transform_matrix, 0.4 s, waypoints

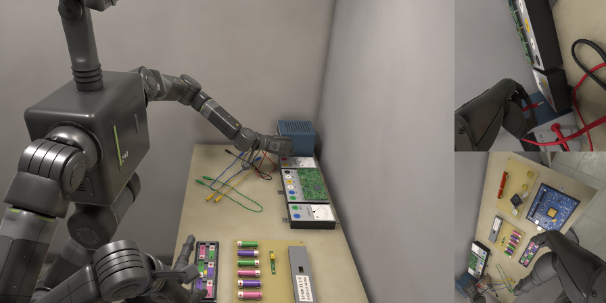R 302 -264 252, 19 94 -29, 23 -33 -92, 96, tips 15 -12 123, 21 106 124, 4 106 125, -13 107 122, -28 104 102. L 484 524 85, 34 85 -41, -93 38 0, 0, tips 18 -35 106, 19 -55 108, 6 -45 63, -10 -43 56, -22 -42 51. Base. Camera 441 -748 835, -13 84 -52, 99 16 1
right matrix: 0.956 0.228 0.187 0.302 -0.104 -0.331 0.938 -0.264 0.276 -0.915 -0.293 0.252; gripper: 0.096; thumb: 0.015 -0.012 0.123; index: 0.021 0.106 0.124; middle: 0.004 0.106 0.125; ring: -0.013 0.107 0.122; little: -0.028 0.104 0.102
left matrix: -0.153 -0.926 0.344 0.484 -0.377 0.377 0.846 0.524 -0.914 0.000 -0.407 0.085; gripper: 0.000; thumb: 0.018 -0.035 0.106; index: 0.019 -0.055 0.108; middle: 0.006 -0.045 0.063; ring: -0.010 -0.043 0.056; little: -0.022 -0.042 0.051
base: 0.000 0.000 0.000

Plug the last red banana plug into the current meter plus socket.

right matrix: 0.956 0.228 0.187 0.302 -0.104 -0.332 0.938 -0.264 0.276 -0.915 -0.293 0.252
left matrix: -0.138 -0.926 0.350 0.483 -0.317 0.376 0.870 0.524 -0.938 0.009 -0.346 0.073; gripper: 0.001; thumb: 0.018 -0.040 0.104; index: 0.020 -0.051 0.106; middle: 0.006 -0.045 0.064; ring: -0.011 -0.042 0.057
